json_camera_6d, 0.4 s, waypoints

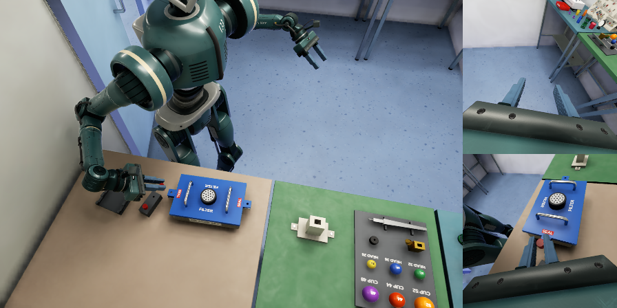R -235 102 979, 74 15 66, 31 79 -53, 15. L 375 -390 1245, 66 73 19, -61 67 -43, 57. Base. Camera 1840, -3 -55 -83
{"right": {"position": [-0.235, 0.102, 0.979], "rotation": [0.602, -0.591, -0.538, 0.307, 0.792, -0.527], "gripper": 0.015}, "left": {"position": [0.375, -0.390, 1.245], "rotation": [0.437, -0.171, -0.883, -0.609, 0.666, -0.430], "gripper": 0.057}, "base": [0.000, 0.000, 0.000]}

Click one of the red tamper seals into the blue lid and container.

{"right": {"position": [-0.215, 0.105, 0.986], "rotation": [0.602, -0.594, -0.533, 0.304, 0.788, -0.535], "gripper": 0.000}, "left": {"position": [0.376, -0.391, 1.245], "rotation": [0.437, -0.171, -0.883, -0.610, 0.666, -0.430], "gripper": 0.058}, "base": [0.000, 0.000, 0.000]}
